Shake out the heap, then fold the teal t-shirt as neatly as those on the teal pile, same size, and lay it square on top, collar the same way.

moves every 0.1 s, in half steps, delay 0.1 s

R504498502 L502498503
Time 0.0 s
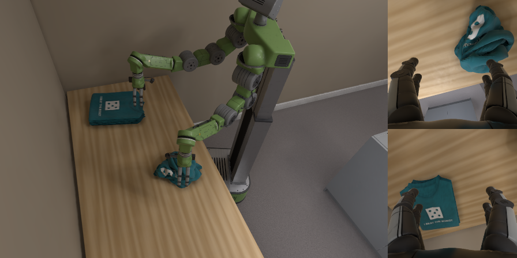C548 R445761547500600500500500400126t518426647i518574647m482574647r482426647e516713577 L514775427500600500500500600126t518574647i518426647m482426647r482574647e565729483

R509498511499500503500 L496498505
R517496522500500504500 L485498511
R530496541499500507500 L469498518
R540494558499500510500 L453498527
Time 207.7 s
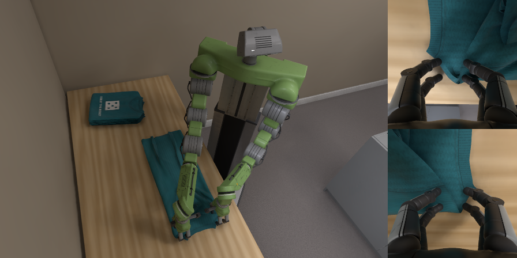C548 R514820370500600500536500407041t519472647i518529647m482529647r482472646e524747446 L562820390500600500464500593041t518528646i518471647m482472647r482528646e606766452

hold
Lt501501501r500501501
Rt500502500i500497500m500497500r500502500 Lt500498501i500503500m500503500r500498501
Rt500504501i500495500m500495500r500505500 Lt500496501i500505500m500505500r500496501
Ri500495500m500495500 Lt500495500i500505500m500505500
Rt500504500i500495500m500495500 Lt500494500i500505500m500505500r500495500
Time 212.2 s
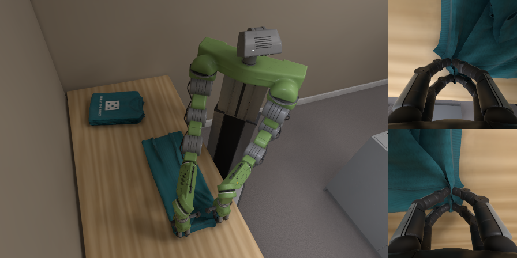C548 R515816367502600495536495407000t519490646i518506646m482504646r482488646e524747447 L563816387502600495464505593000t518506647i518491648m482497646r482513646e606765452

R511436475479500491500 L516436471479500491500
R512434473476500490500 L515436469476500490500
R513436470476500490500 L513438470475500489500r500465479
R513438470476500490500 L513438470475500489500
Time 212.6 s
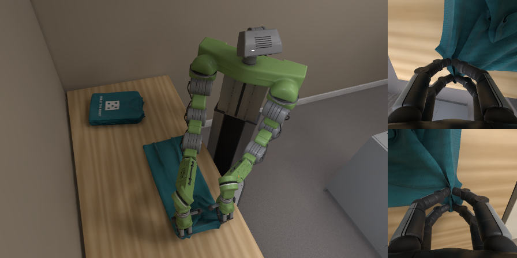C548 R517803361508598480535478409000t519490646i518506647m482504646r482488646e523747450 L566803380507598480465521591000t518506647i518491648m482497646r482513646e606762452

R514438467475500489500 L514436467474500490500
R514438467475500489500 L514438467474500490500
R514436467474500490500 L513438470474500490500
R515438469474500490500 L513438470475500489500
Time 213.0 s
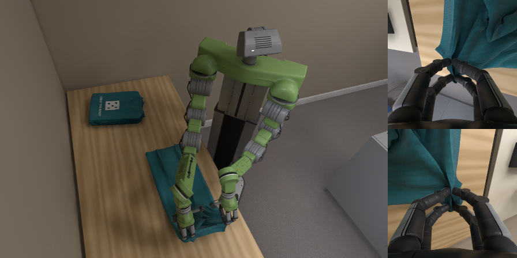C548 R520790353515592463533461414000t519490646i518506647m482504646r482488646e523747451 L569790372514592463467540586000t518506647i518490648m482497646r482512646e604761452

R514440467474500490500 L515440469475500489500
R514440467476500490500 L515440466475500489500
R514440467476500490500r500535479 L514440467475500489500
R514438467476500490500 L514438467476500490500
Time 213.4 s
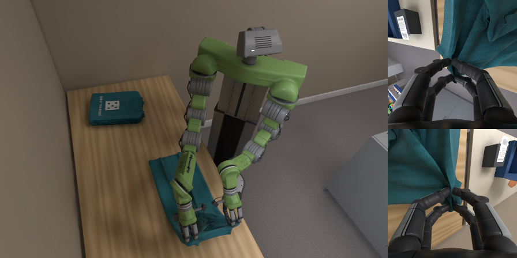C548 R523777346520583448530444423000t519490646i518506647m482504646r482488645e522746452 L572777364521583448470556577000t518506647i518490648m482497647r482512645e603761451

R514438467476500490500 L515440466476500490500
R514438467476500490500 L515440466474500491500
R515440466476500490500 L515440466476500490500
R515440466476500490500 L514440467476500490500
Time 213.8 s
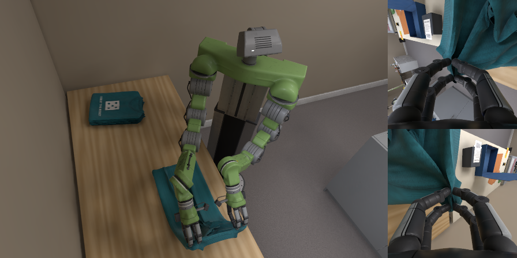C548 R526765338525572435525430433000t519490646i518506647m482505647r482489645e522745451 L575765357525572435474570567000t518506647i518490648m482497647r482512645e601760449

R515440466476500490500 L516440468476500490500
R514440467476500490500 L515440469476500490500
R515438469476500490500 L515438469476500490500
R513440470477500492500 L514438467477500492500
